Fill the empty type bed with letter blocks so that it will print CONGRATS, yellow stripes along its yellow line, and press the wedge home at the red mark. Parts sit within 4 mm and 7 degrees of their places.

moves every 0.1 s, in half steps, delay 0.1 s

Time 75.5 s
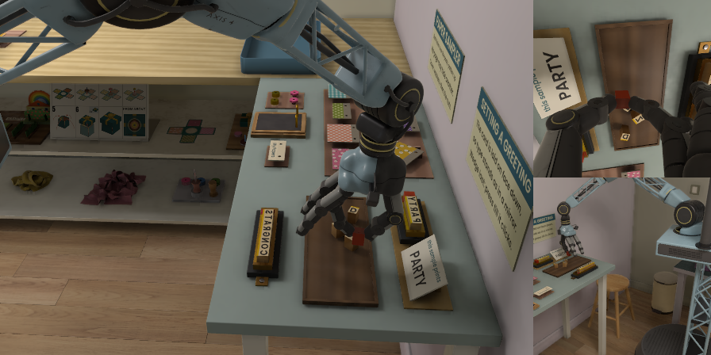C535 R539665445492600502402492518015t500480675i530603673m500519677r470604672e469530388

R400500577500492500500
R394500583500492502500r500496502
R390502585500492502500i500497501r500496502
R390504583500492502500
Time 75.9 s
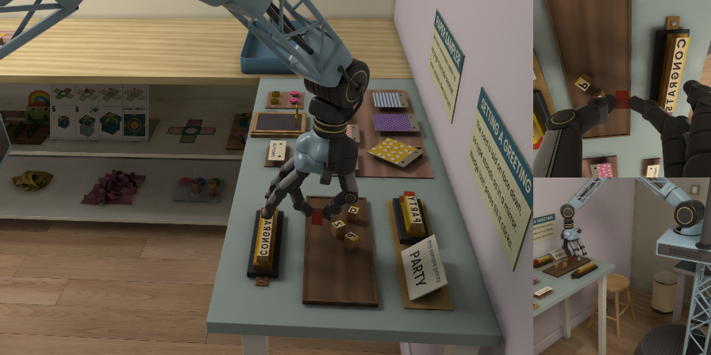C535 R519665461492600501401492513015t500480675i530596676m500519677r470598675e465521395

R398506577500492500500
R414506566500492500500
R441506544500494502500
R467504523
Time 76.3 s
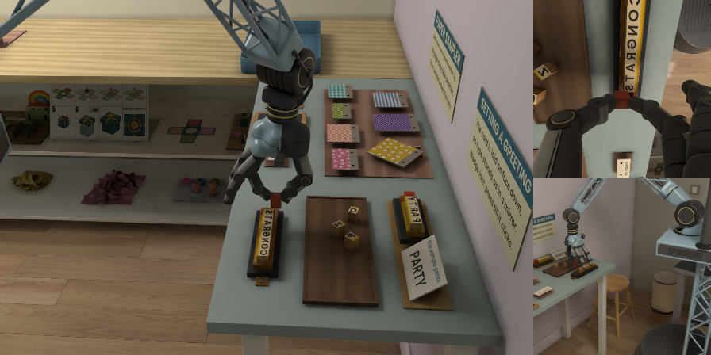C535 R499666476492600500401492508015t500481675i530594676m500519677r470596676e461515406

R490502508
hold
hold
hold
